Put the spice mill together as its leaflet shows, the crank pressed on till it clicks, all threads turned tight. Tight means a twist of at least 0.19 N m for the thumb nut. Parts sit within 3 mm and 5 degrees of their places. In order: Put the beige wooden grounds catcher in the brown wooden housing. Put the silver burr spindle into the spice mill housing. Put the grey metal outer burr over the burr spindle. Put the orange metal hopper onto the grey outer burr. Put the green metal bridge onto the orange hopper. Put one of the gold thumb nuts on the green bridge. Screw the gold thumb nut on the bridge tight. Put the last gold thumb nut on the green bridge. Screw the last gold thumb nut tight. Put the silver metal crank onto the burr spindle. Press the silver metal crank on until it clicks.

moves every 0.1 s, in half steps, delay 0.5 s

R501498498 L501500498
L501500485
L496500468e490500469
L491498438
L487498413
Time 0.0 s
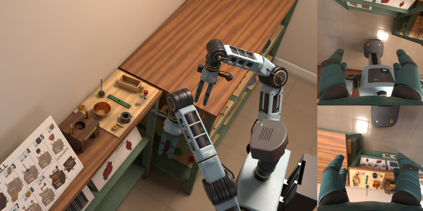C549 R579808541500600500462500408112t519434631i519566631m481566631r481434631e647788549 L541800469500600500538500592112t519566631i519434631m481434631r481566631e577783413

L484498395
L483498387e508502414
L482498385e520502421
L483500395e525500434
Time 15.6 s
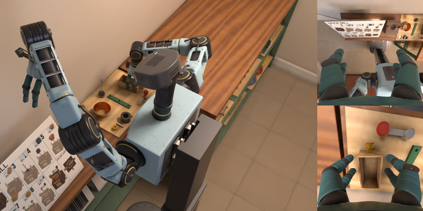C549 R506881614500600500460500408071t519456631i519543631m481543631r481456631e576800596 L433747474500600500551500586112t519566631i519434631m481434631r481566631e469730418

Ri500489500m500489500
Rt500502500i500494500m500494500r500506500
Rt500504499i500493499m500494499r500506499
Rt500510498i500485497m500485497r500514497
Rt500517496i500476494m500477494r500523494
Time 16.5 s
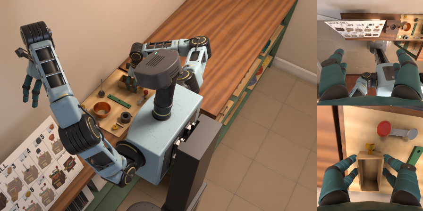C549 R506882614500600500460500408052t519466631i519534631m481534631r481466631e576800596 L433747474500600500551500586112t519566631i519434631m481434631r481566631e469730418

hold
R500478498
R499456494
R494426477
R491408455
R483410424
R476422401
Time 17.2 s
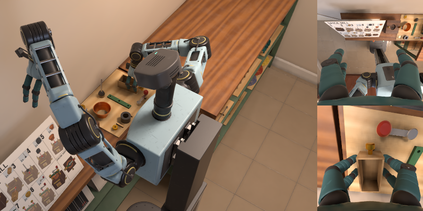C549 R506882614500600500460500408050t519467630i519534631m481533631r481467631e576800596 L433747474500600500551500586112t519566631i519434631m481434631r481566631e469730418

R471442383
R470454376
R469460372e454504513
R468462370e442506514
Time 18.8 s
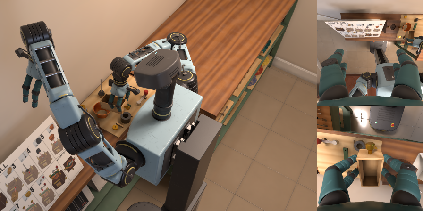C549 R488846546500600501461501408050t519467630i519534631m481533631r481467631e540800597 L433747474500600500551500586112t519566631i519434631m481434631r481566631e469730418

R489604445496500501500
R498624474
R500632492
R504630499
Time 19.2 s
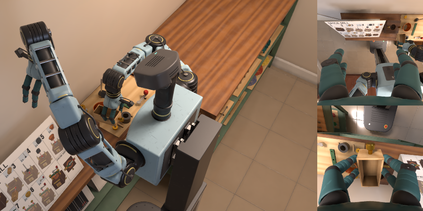C549 R483843524500600501461501408050t519467630i519534631m481533631r481467631e518799588 L433747474500600500551500586112t519566631i519434631m481434631r481566631e469730418

R504610501
R504584501
R502552501
R502530500
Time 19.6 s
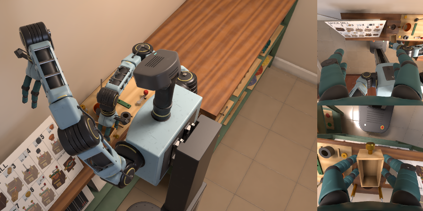C549 R480860515501600500461500408050t519467630i519534631m481533631r481467631e514809583 L432747474500600500551500586112t519566631i519434631m481434631r481566631e469730418

hold
R502506500
hold
hold
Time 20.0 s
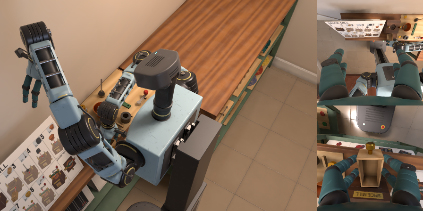C549 R480878515500600500461500408050t519467630i519534631m481533631r481467631e516816582 L433747474500600500551500586112t519566631i519434631m481434631r481566631e469730418

hold
R498504507501500496500
R495504512504502493500
R493504512
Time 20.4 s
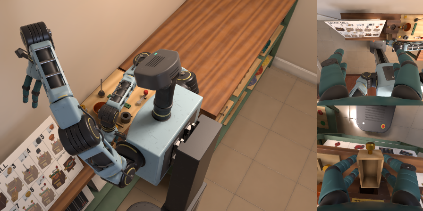C549 R480881515499600500461500408050t519467630i519534631m481533631r481467631e516817582 L433747474500600500551500586112t519566631i519434631m481434631r481566631e469730418

R492504510
R494502510
R497502511
R493504512501506498500
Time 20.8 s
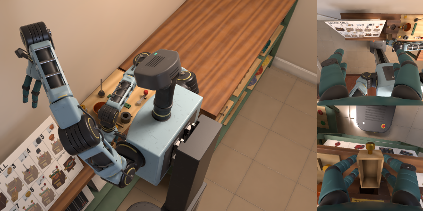C549 R480881516500600501461501408050t519467630i519534631m481533631r481467631e516817582 L433747474500600500551500586112t519566631i519434631m481434631r481566631e469730418

R486504510501510498500
R482504509502514500500
R479504507502516500500
R482506509
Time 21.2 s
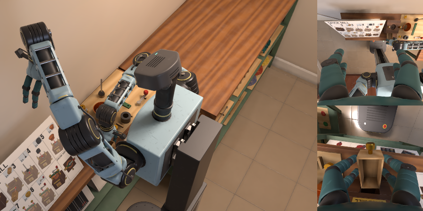C549 R479881516502600501460502408050t519468630i519534631m481534631r481467631e516816582 L433747473500600500551500586112t519566631i519434631m481434631r481566631e469730418

R487506507
hold
R499502504500502500500
hold
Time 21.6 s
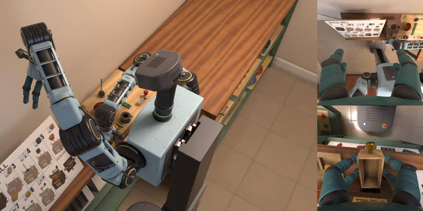C549 R478880516502600501455502411050t519468630i519534631m481534630r481468631e515817581 L433747473500600500551500586112t519566631i519434631m481434631r481566631e469730418

hold
R505500505500496500500
R513500503500492500500
R517500502500488500500
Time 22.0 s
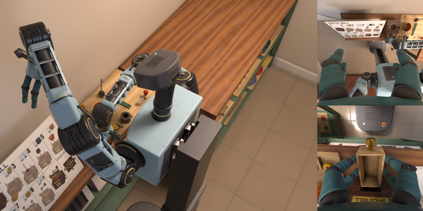C549 R476881517503600501453503412050t519468630i519534631m481534630r481468631e515817580 L433747474500600500551500586112t519566631i519434631m481434631r481566631e469730418

R518500498500488500500
R516500496
R512500497502496500500
hold
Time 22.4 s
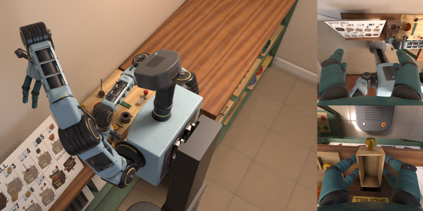C549 R476881517503600501454502411050t519468630i519534631m481534630r481468631e515817581 L433747474500600500551500586112t519566631i519434631m481434631r481566631e469730418

R504500499500498500500
hold
hold
hold
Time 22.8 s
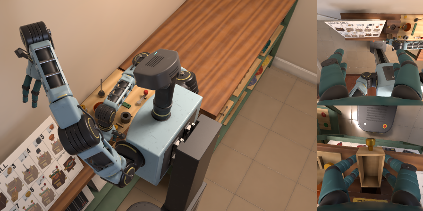C549 R479881517502600502459502409050t519468630i519534631m481534630r481468631e516817581 L433747474500600500551500586112t519566631i519434631m481434631r481566631e469730418

hold
hold
hold
hold
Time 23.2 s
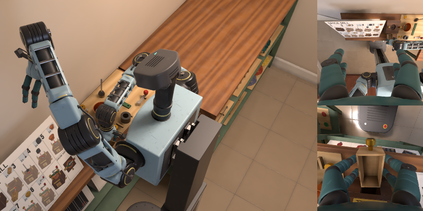C549 R479881517502600502460502408050t519468630i519534631m481534630r481468631e516817581 L433747474500600500551500586112t519566631i519434631m481434631r481566631e469730418

hold
R502500501
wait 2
R502500500
hold
R500498500498498500500
R494496499493494506500e506492507
R490494500492492508500
R489496505493496506500
R491498506
R496500509498500500500
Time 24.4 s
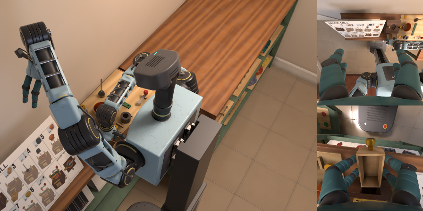C549 R479881517502600501460502408050t519468630i519534631m481534630r481468631e516817582 L433747474500600500551500586112t519566631i519434631m481434631r481566631e469730418

R498500507500502500500
R492500508500504500500
R487500505500510500500
R480500503500514502500
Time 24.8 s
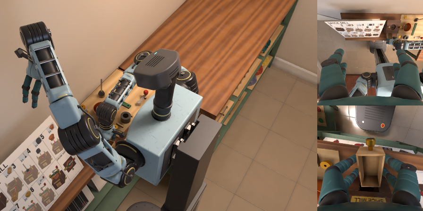C549 R477881517499600497463497407050t519468630i519534631m481534630r481468631e517816583 L433747474500600500551500586112t519566631i519434631m481434631r481566631e469730418

R480502503500514502500
hold
hold
hold
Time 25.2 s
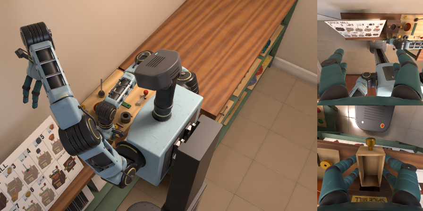C549 R477881517500600497461497408050t519468630i519535631m481534631r481468631e518816583 L433747474500600500551500586112t519566631i519434631m481434631r481566631e469730418

hold
R503500503500498502500
R511500502500494502500
R516500498500490500500
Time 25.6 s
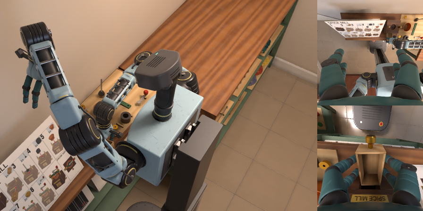C549 R475881517499600497456497410050t519468630i519535631m481535631r481468631e517816582 L433747474500600500551500586112t519566631i519434631m481434631r481566631e469730418

R517500496500488500500
R517498496
R513498495500494500500
hold
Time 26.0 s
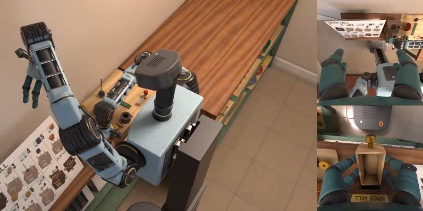C549 R475881518499600497458497409050t519468630i519535631m481534631r481468631e517816583 L433747474500600500551500586112t519566631i519434631m481434631r481566631e469730418

R504500499
hold
hold
hold
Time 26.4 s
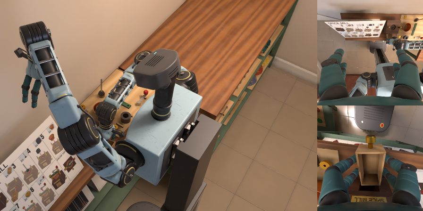C549 R478881517499600497463497407050t519468630i519535631m481534631r481468631e518816583 L433747474500600500551500586112t519566631i519434631m481434631r481566631e469730418

hold
R496502501499500504500
R492504502496500509500
R489504505
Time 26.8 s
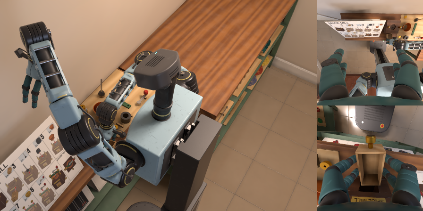C549 R478881517499600497463497407050t519468630i519535631m481534631r481468631e518816583 L433747474500600500551500586112t519566631i519434631m481434631r481566631e469730418

R491502506
R494502508
R498500509
R494502508500502500500
R489502507500508500500
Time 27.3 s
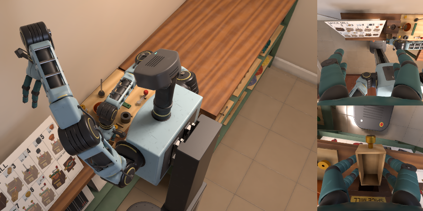C549 R476881517495600496463494407050t519468630i519535631m481534631r481468631e519816584 L433747474500600500551500586112t519566631i519434631m481434631r481566631e469730418

R483502506500512500500
R481502505500516500500
R481504507
R486504510502508501500
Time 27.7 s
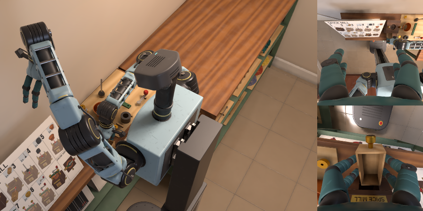C549 R476881518495600495464493407050t519468630i519535631m481535631r481468631e520816584 L433747474500600500551500586112t519566631i519434631m481434631r481566631e469730418

R488504511
hold
R488504511500502502500
hold
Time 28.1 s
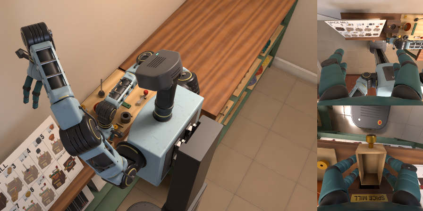C549 R475881517495600495457493410050t519469630i519535631m481535631r481468631e519817583 L433747473500600500551500586112t519566631i519434631m481434631r481566631e469730418

hold
R498504509500496502500
R507504504500492502500
R513504503502490500500
R516502500502490500500
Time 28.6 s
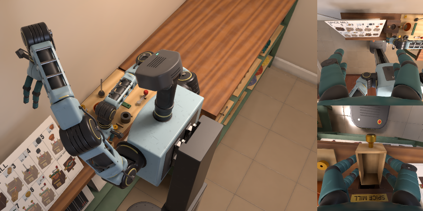C549 R474881517495600495457493410050t519469630i519535631m481535631r481468631e519817583 L433747473500600500551500586112t519566631i519434631m481434631r481566631e469730418

R516500496500492500500
R515500494500494500500
hold
hold
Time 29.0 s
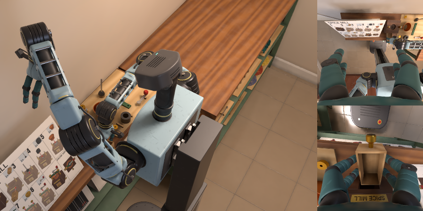C549 R475881517495600495460493409050t519469630i519535631m481535631r481468631e519817584 L433747474500600500551500586112t519566631i519434631m481434631r481566631e469730418

hold
hold
Rt500516497i500472493m500472493r500525493
R502500500500500500500t500520495i500466490m500467490r500531490
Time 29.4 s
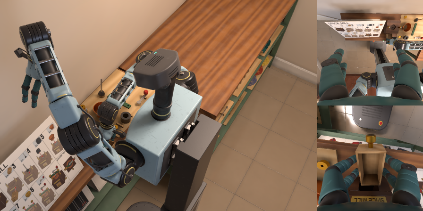C549 R477881517495600495464494407050t519468630i519535631m481535631r481468631e520817584 L433747474500600500551500586112t519566631i519434631m481434631r481566631e469730418

R504498499503502503500t500521495i500465489m500466490
R504496499508502506500
R504494499510504508500m500466489r500532489
R506494499512504507500
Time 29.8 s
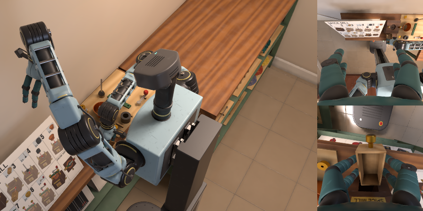C549 R477881517495600495464494407050t519468630i519535631m481534631r481468631e520817584 L433747474500600500551500586112t519566631i519434631m481434631r481566631e469730418

R504496499510504506500
R504498501
hold
hold
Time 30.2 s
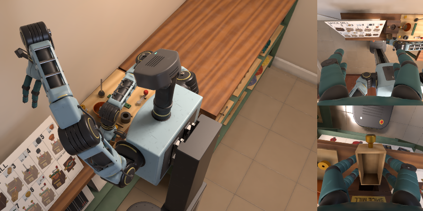C549 R477881517492600499463496407049t519469630i519534631m481534631r481468631e519817584 L433747474500600500551500586112t519566631i519434631m481434631r481566631e469730418

R502498500
hold
hold
R502498500500500502500
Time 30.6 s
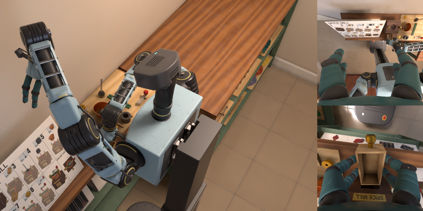C549 R478881517489599503461499408049t519469630i519534631m481534631r481468631e518817583 L433747474500600500551500586112t519566631i519434631m481434631r481566631e469730418

hold
R498498500500498502500
R492498502502498501500
R489498505
R489498507500500502500
R496498507
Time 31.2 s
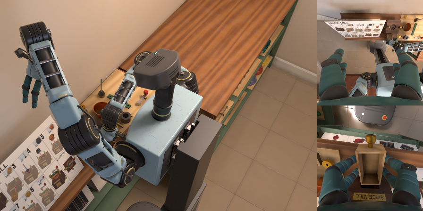C549 R478880517489599504461499408049t519469630i519534631m481534631r481468631e518816583 L433747474500600500551500586112t519566631i519434631m481434631r481566631e469730418

R500498508
R498498507500504502500
R493498504500508502500
R487498499500512500500e488496493
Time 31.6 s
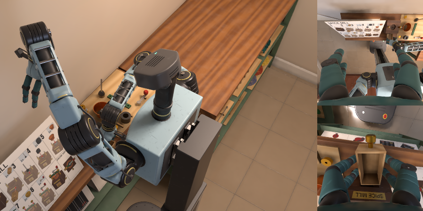C549 R476880518488599504462500407049t519469630i519534631m481534631r481468631e517816583 L433747474500600500551500586112t519566631i519434631m481434631r481566631e469730418

R485500498500514500500
R489500498500512500500
hold
R502498500
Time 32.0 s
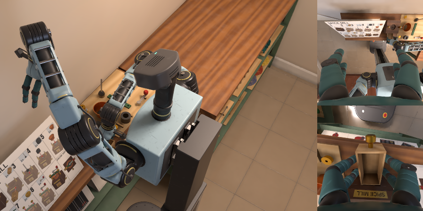C549 R475880519488599504460499408049t519469630i519534631m481534631r481468631e518816583 L433747474500600500551500586112t519566631i519434631m481434631r481566631e469730418

hold
hold
R490500502500506502500
R477500506503510503500
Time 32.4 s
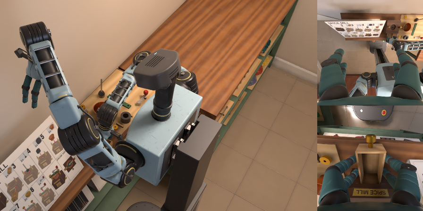C549 R473880519488599505454499411049t519469630i519534631m481534631r481468631e516816582 L432747474500600500551500586112t519566631i519434631m481434631r481566631e469730418

R469502510504510507500
R472504513506504509500
R484504510
R493502506t500516496i500474493m500474493r500524493
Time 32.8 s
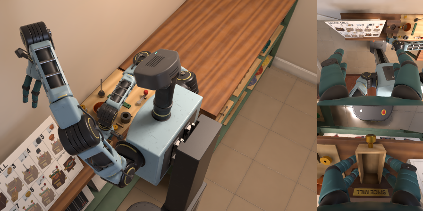C549 R473880519488599505453499412049t519469630i519534631m481534631r481468631e516816582 L433747474500600500551500586112t519566631i519434631m481434631r481566631e469730418

R500500500500500502500t500505499i500491499m500491499r500508499
Rt500499500i500501500m500501500r500499500
Rt500497500i500503500m500503500r500497500
Rt500495500i500505500m500505500r500495500
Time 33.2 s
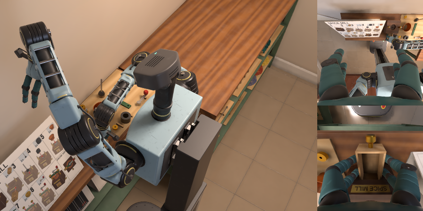C549 R468881521485598508450500413049t519469630i519534631m481534631r481468631e515816581 L432747474500600500551500586112t519566631i519434631m481434631r481566631e469730418

Rt500492501i500507500m500507500r500492500
hold
Rt500496501i500502500m500502500r500496500
hold
hold
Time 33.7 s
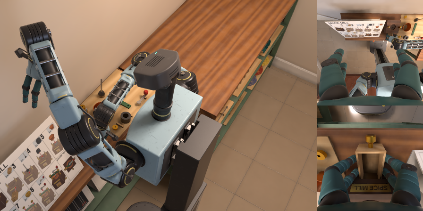C549 R467881521484598509450500413055t519466630i519537631m481537631r481466631e515816581 L433747474500600500551500586112t519566631i519434631m481434631r481566631e469730418

R506500499
R522502488497500497500
R543506475494502491500
R563508462493502487500
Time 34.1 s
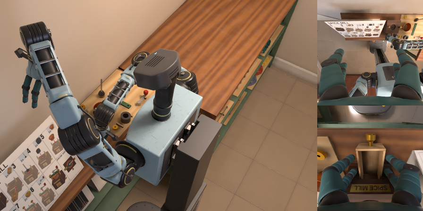C549 R467881521484598509450500413066t519459631i519542631m481541631r481459631e515816581 L433747474500600500551500586112t519566631i519434631m481434631r481566631e469730418

R575510455492502483500
R580510449491502482500
R577512446491502482500
R548512437492500485500
R516510430494500491500
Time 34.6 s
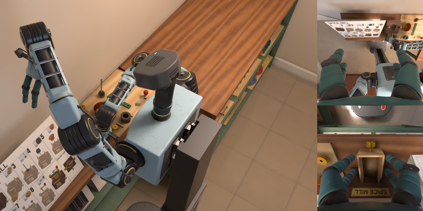C549 R473882518488599506449499414066t519459631i519542631m481541631r481459631e515818581 L433747474500600500551500586112t519566631i519434631m481434631r481566631e469730418

R484506442497500495500e462510456
R469502464
R461500493
R458498512
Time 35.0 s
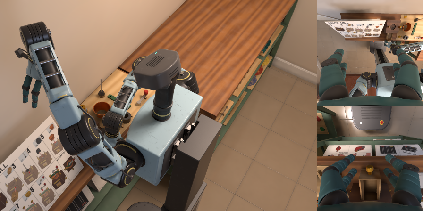C549 R485884508498600502448500414066t519459631i519542631m481541631r481459631e515822578 L433747474500600500551500586112t519566631i519434631m481434631r481566631e469730418

R455494526
R452494530
R452494532
R454496530
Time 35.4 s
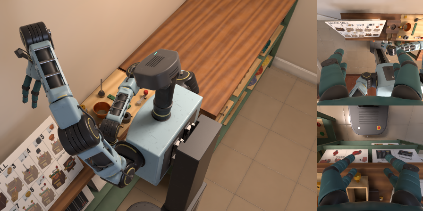C549 R481885501501600501448501414066t519459631i519542631m481541631r481459631e509823571 L432747474500600500551500586112t519566631i519434631m481434631r481566631e469730418

R461496524
R468496520
R475496516
R481498513
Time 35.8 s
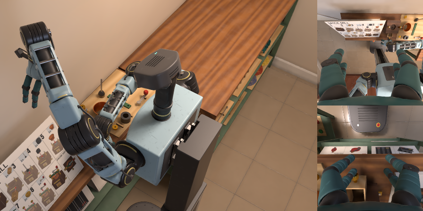C549 R473884505500600500449500414066t519459631i519542631m481541631r481459631e509822572 L433747474500600500551500586112t519566631i519434631m481434631r481566631e469730418

hold
hold
R500498502
hold
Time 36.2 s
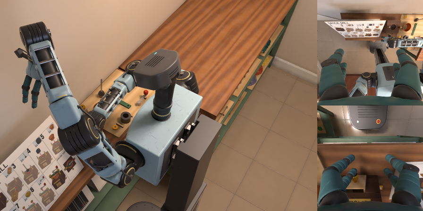C549 R466884509500600500449500414066t519459631i519542631m481541631r481459631e508820572 L433747474500600500551500586112t519566631i519434631m481434631r481566631e469730418

hold
R513488495
R522472488t500506500i500494500m500493500r500506500
R523442494t500512500i500488500m500487500r500512500
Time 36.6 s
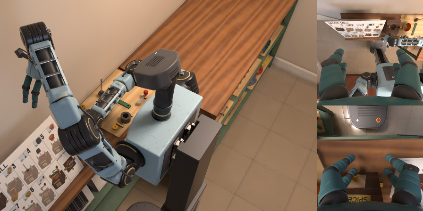C549 R465884510500600500448500414066t519459631i519542631m481541631r481459631e508820572 L433747474500600500551500586112t519566631i519434631m481434631r481566631e469730418

R516416508t500512500i500488500r500512500
R511404536500500502500t500512500i500488500m500488500r500512500e511452536
R509406564503500503500t500504500i500495500m500496500r500504500
R512426592503500505500t500506498i500490498m500490498r500509498
R513448612505500505500t500504500i500495500m500496500r500504500
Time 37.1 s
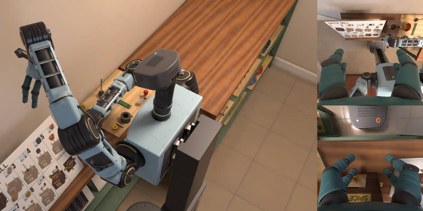C549 R467881509500600500448500414062t519461631i519539631m481539631r481461631e508819573 L432747474500600500551500586112t519566631i519434631m481434631r481566631e469730418

R512468625505500505500t500504500i500495500m500496500r500504500
R511478629505500505500t500502500i500495499m500496500r500504500
R507482630506500507500t500511497i500482495m500483495r500517495
R503484629506500507500t500503499i500495499m500496499r500505499
